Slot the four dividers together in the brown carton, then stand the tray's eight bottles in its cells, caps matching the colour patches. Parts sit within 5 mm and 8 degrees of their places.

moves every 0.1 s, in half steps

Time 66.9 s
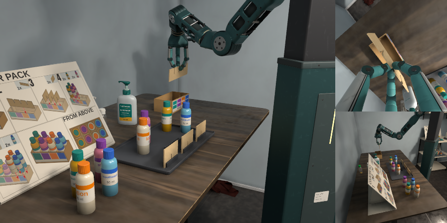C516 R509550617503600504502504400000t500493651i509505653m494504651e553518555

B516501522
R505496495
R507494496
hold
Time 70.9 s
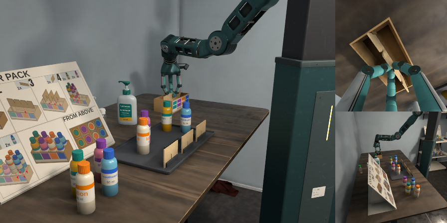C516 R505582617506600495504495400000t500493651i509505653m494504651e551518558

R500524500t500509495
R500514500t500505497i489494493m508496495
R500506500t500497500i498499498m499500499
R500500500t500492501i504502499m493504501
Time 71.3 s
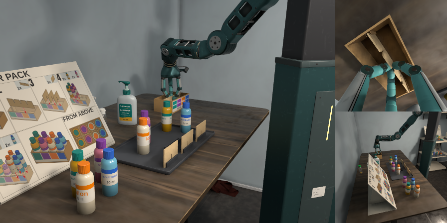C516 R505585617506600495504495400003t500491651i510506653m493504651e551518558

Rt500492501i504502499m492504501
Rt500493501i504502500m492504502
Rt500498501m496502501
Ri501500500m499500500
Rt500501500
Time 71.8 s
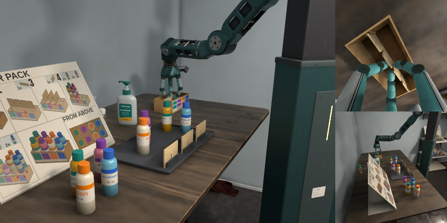C516 R505585617506600495504495400016t500484653i514508652m485508653e551518558

hold
hold
hold
R500482500
R500460498t500497500i502501501m498501500
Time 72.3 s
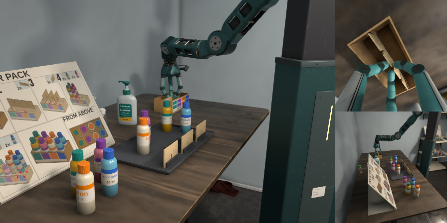C516 R505582617506600495504495400015t500484653i514508652m486508652e551518558

R500440482
R499428463500498500500i502501500
R499430436500492500500
R499442413498486500500
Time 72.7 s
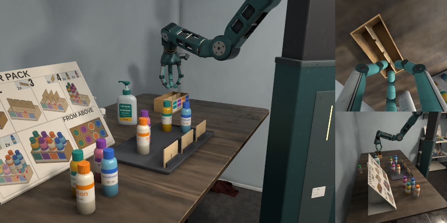C516 R505569609505600496506496400020t500482653i515509652m484509652e553522553

R498458399498482500500
R500470393500478500500
R500480391500478500500
R499484388498478500500
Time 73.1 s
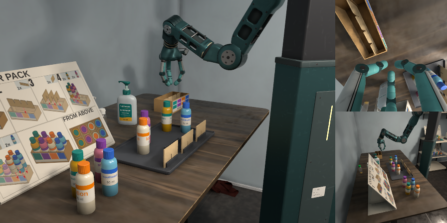C516 R504561584505600498523496403020t500482653i516509652m484509652e558529541

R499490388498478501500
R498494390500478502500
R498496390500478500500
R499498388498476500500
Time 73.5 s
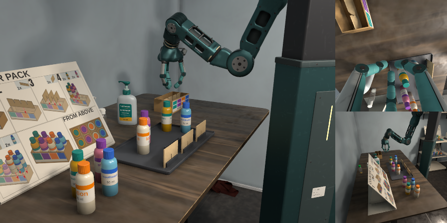C516 R504559559505600499540497408020t500482653i516509652m484509652e563533530

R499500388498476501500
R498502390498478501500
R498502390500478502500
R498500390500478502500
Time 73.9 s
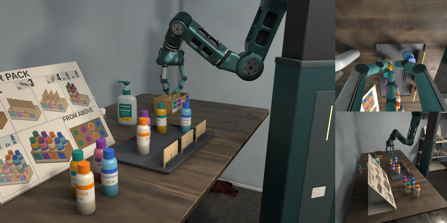C516 R503559538504600500553498416020t500482653i516509652m484509652e568534522

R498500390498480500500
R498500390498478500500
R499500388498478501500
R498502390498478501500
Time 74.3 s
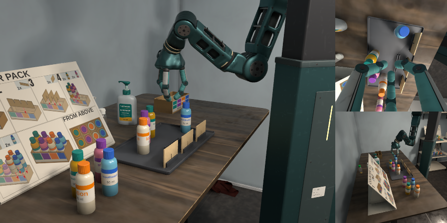C516 R503559510503600500568498427020t500482653i516509652m484509652e568534515

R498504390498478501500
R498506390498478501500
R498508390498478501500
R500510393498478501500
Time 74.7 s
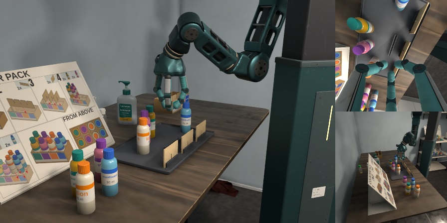C516 R502561486502600500580499439020t500482653i516509652m484509652e566533507

R498514392498478501500
R498522392500478502500
R500532401500482502500
R501540414498488501500
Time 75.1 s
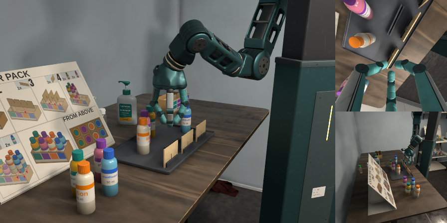C516 R502567464501600501588500452020t500482653i516509652m484509652e564530497

R499542444498492501500
R499536473498496500500
R498520491
R500506500
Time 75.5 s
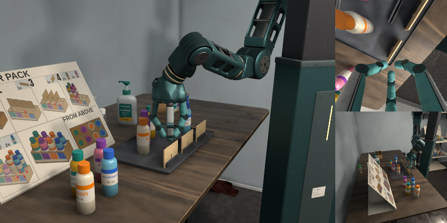C516 R502573458501600500589499454020t500482653i516509652m484509652e564528494

hold
hold
R500510500
R500520500
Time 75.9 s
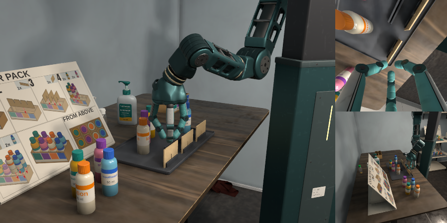C516 R502575458501600500589499454020t500482653i516509652m484509652e564529495

R500534500
R500540500501500502500t500503500i498499500m502499500
R500536500t500505500i496498500m504497500
R500526500t500505500
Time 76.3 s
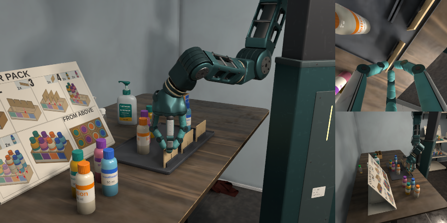C516 R502582458500600501589500454015t500485653i514508652m486508653e565529495

R500514500t500505500i496498500m505497500
R500506500t500505500i496498500m505497500
Rt500505500i496498500m505497500
Rt500501500i496498500m505497500
